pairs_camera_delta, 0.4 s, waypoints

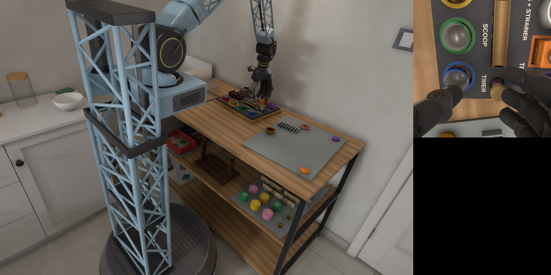R 294 -233 1456, -4 84 55, 81 -29 51, 49, tips 0 -37 176, 30 36 178, 0 35 178, -30 36 178. Base. Camera 1499, 5 -83 -55

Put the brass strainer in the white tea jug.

position x=+33 y=+88 z=-121 rotation rx=+0.6 ry=-0.9 rz=-0.3 grip=+13 thumb thumb_x=+0 thumb_y=-7 thumb_z=+0 index index_x=+0 index_y=+6 index_z=+0 middle middle_x=+0 middle_y=+6 middle_z=+0 ring ring_x=+0 ring_y=+6 ring_z=+0 | base forward=+0 left=+0 turn_left=+0.0
